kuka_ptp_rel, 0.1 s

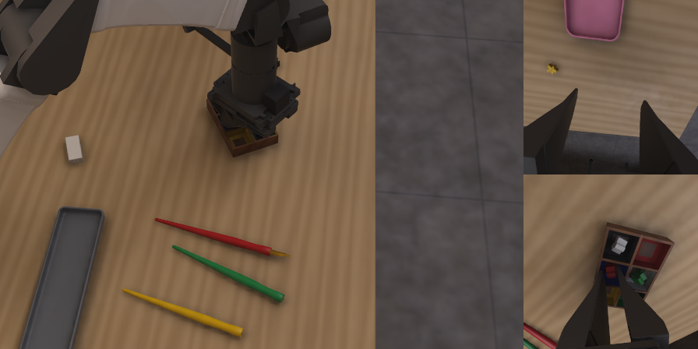R joints 37 41 71 68 90 68, 379 -12 826, 1 1 -100, 53 85 1, 17. L joints 0 24 78 78 89 -1, 397 296 906, 0 -2 -100, 2 100 -2, 75. Camera 520 -741 1683, -8 59 -80, 99 15 2

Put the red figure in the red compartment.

R: PTP_REL {A1 0.01, A2 0.08, A3 0.00, A4 -0.02, A5 0.00, A6 -0.13}
R: GRIP(12.8)
